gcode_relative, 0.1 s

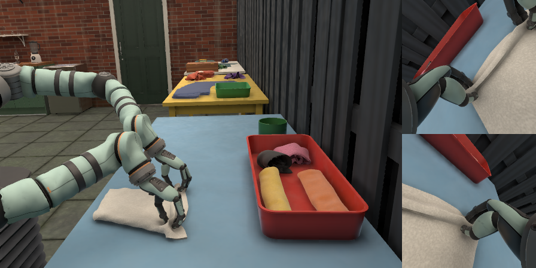R 646 -115 13, 2 -1 -100, 92 -39 2, 9, tips 13 32 102, 18 52 104, 4 55 104. L 641 61 13, 2 0 -100, -100 9 -2, 12, tips 14 -30 103, 17 -53 104, 4 -56 104. Base. Camera 764 -780 425, -5 96 -29, 100 4 -4

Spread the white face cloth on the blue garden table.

T1 G91 G1 X0.0 Y0.0 Z0.0 A0.0 B0.0 C0.0 S17.8
T1 M100 (thumb) -0.1 -2.5 0.6
T1 M100 (index) 0.0 2.8 0.7
T1 M100 (middle) 0.0 1.4 -0.2
T2 G91 G1 X0.0 Y0.0 Z0.0 A0.0 B0.0 C0.0 S19.7
T2 M100 (thumb) -0.1 2.3 0.2
T2 M100 (index) -0.1 -2.8 0.9
T2 M100 (middle) 0.0 -1.1 0.3
